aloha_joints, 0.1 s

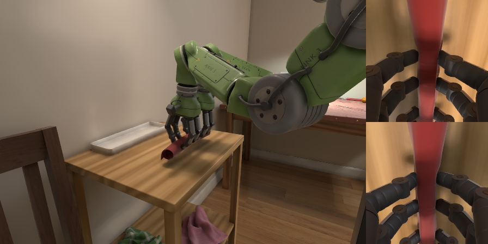R joints -23 -22 45 89 130 133 -27, 423 -59 55, 14 4 -99, -99 -1 -14, 15, tips 18 -14 147, 18 17 147, -18 17 148, -18 -15 147. L joints -27 -24 53 81 44 -129 -107, 422 34 55, 14 -3 -99, 99 1 14, 15, tips 19 15 147, 18 -16 148, -18 -17 148, -18 15 147. Torso joints 706. Base. Camera 78 572 298, 51 -81 -27, -85 -53 -1
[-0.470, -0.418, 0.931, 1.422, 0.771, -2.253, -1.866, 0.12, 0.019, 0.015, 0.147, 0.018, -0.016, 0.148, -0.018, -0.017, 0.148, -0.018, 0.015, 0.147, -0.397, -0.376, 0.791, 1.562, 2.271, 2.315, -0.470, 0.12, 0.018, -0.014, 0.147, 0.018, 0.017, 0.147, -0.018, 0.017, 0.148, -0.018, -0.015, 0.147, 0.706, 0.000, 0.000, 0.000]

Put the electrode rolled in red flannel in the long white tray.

[-0.416, -0.253, 0.907, 1.285, 0.780, -2.254, -1.917, 0.00, 0.019, -0.003, 0.139, 0.018, 0.012, 0.135, -0.018, 0.012, 0.135, -0.018, -0.011, 0.135, -0.347, -0.223, 0.783, 1.421, 2.276, 2.318, -0.520, 0.00, 0.018, 0.006, 0.138, 0.018, -0.011, 0.134, -0.018, -0.011, 0.135, -0.018, 0.010, 0.135, 0.706, 0.000, 0.000, 0.000]
